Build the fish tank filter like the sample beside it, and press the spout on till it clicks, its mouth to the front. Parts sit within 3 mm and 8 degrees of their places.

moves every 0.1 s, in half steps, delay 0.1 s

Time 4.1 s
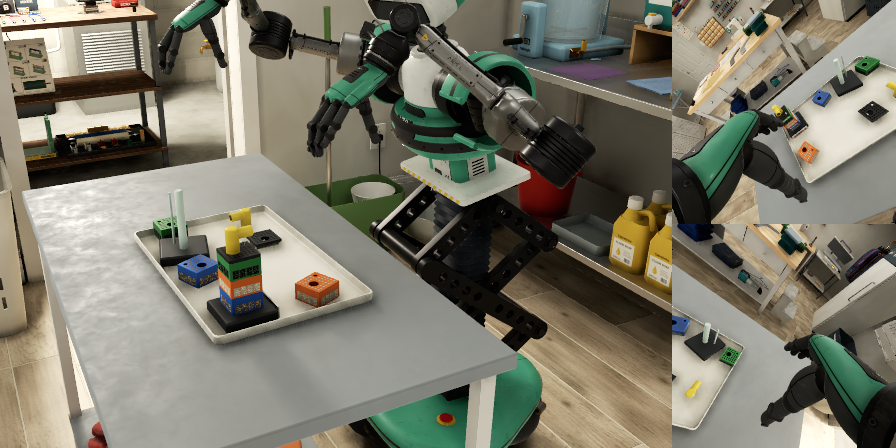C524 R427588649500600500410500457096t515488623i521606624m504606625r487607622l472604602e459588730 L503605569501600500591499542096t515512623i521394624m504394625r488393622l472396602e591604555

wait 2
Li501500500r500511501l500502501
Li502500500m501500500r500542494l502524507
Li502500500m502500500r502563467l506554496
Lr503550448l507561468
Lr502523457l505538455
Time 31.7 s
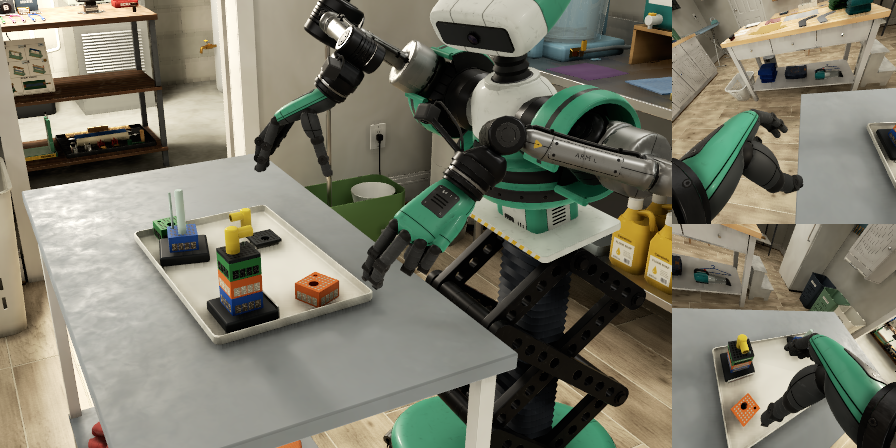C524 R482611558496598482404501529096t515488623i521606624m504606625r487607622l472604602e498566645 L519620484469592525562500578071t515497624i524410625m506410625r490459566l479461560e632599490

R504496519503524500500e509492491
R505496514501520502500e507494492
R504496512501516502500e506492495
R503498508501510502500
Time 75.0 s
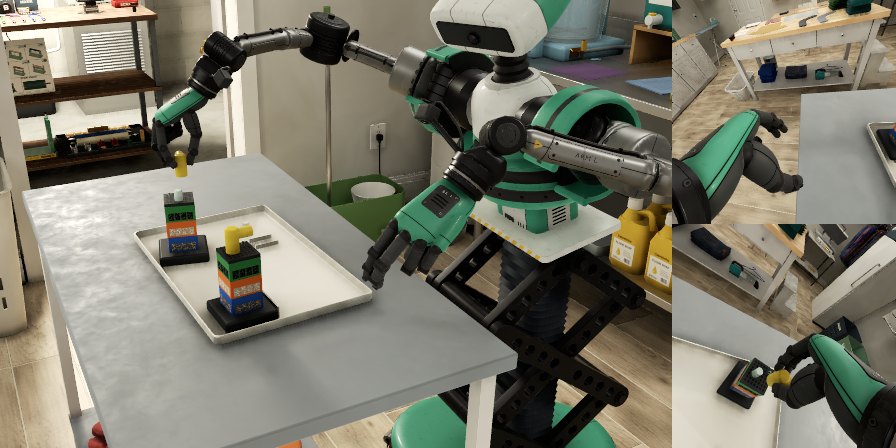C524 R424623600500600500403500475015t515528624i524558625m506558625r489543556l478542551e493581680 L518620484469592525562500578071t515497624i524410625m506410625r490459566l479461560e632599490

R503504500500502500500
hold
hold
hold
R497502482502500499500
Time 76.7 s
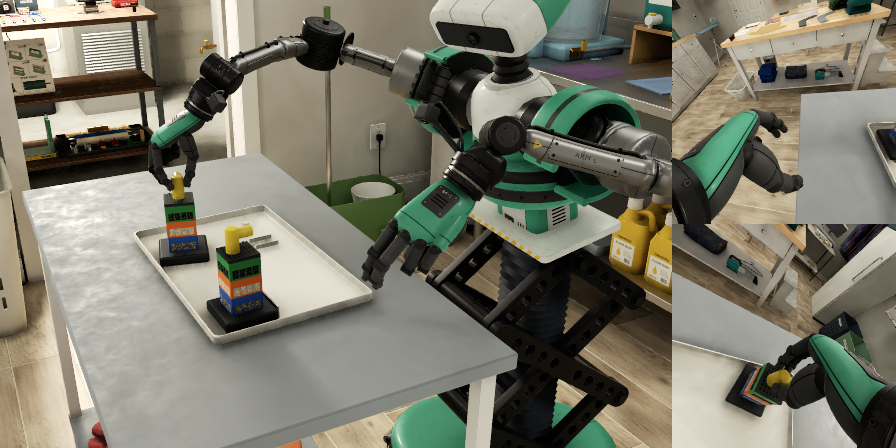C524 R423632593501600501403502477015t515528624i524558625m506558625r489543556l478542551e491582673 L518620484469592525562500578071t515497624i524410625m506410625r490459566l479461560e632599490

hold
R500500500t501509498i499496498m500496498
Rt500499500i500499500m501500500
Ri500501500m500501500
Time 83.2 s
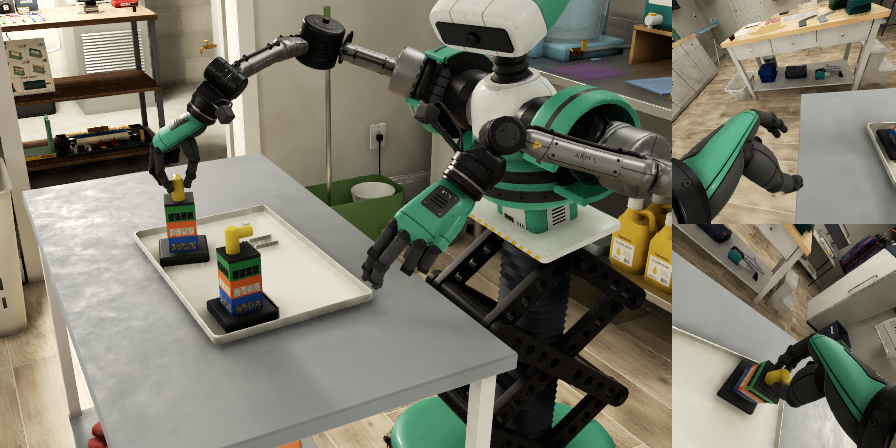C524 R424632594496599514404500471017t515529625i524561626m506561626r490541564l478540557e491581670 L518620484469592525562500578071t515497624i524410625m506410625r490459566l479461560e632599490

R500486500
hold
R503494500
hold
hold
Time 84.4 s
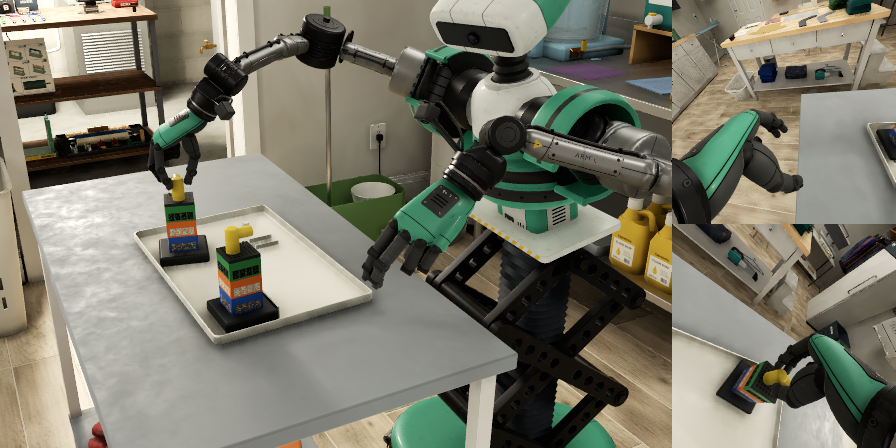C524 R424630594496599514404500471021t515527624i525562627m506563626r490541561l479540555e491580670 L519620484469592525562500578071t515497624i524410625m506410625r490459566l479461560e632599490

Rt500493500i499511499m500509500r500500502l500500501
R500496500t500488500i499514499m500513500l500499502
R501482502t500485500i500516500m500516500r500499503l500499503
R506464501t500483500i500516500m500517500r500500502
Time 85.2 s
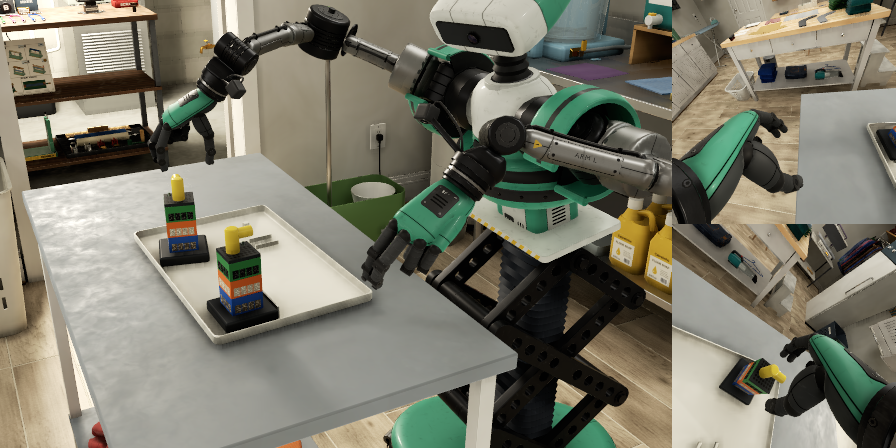C524 R431620594496599514404500471070t515503625i524589626m506589626r490540565l478539559e493576672 L518620484469592525562500578071t515497624i524410625m506410625r490459566l479461560e632599490

R569446509
R559456506
R541468505
R525480504
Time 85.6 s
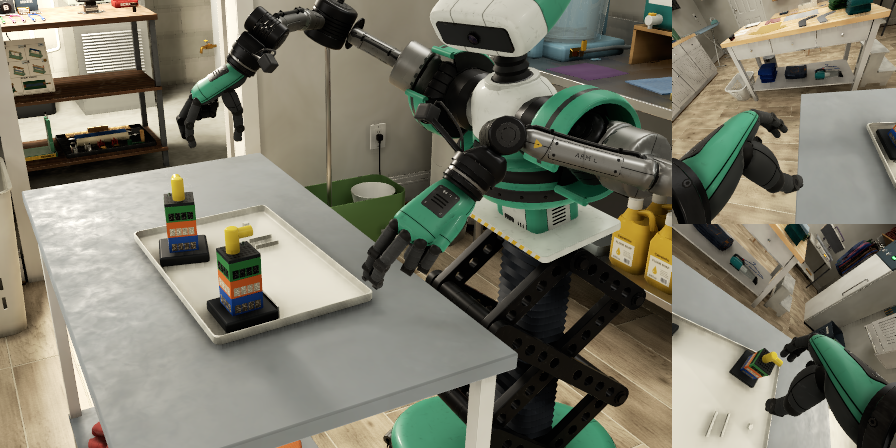C524 R444609596495599514404500471070t515504625i524589626m506589626r490540566l478540559e496572678 L519620484469592525562500578071t515497624i524410625m506410625r490459566l479461560e632599490

R512490503
hold
hold
hold
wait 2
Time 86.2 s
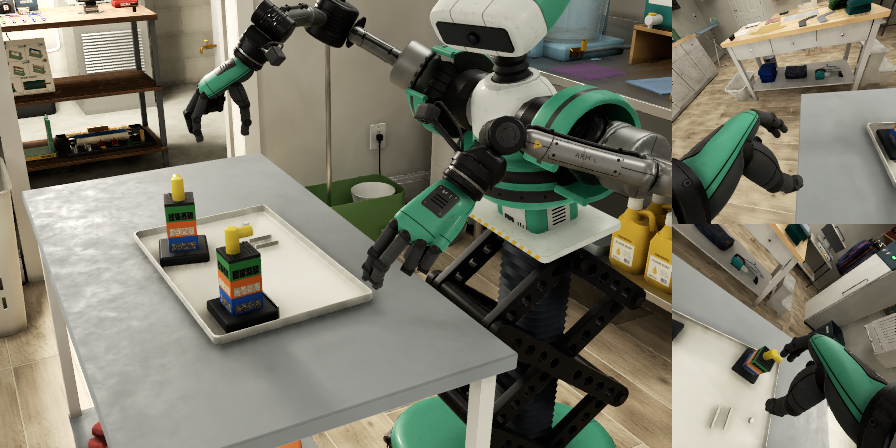C524 R446608597496599514404500471070t515504625i524589626m506589626r490540566l478540559e497571679 L519620484469592525562500578071t515497624i524410625m506410625r490459566l479461560e632599490

hold
hold
R502498499
hold
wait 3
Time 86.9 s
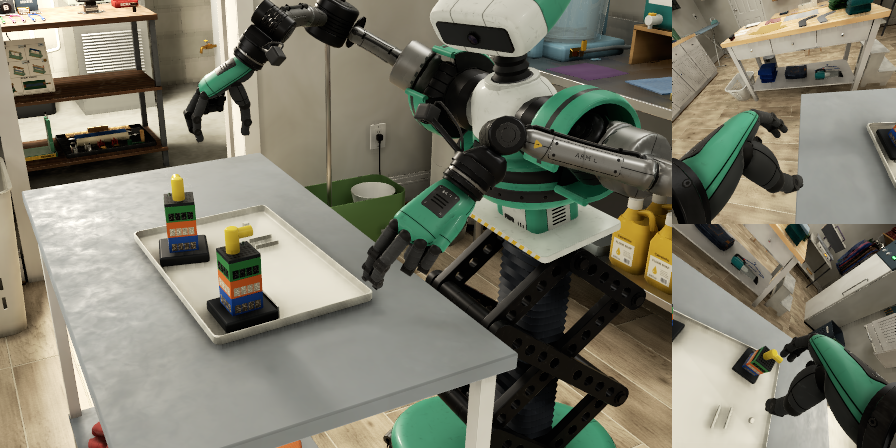C524 R446607596496599514404500471070t515504625i524589626m506589626r490540566l478540559e497571679 L519620484469592525562500578071t515497624i524410625m506410625r490459566l479461560e632599490

hold
hold
hold
hold
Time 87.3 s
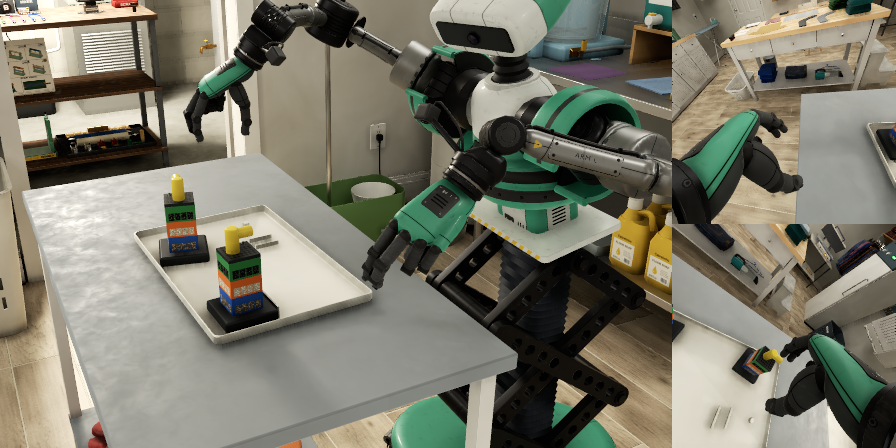C524 R446607596496599514404500471070t515504625i524589626m506589626r490540566l478540559e497571679 L519620484469592525562500578071t515497624i524410625m506410625r490459566l479461560e632599490

done
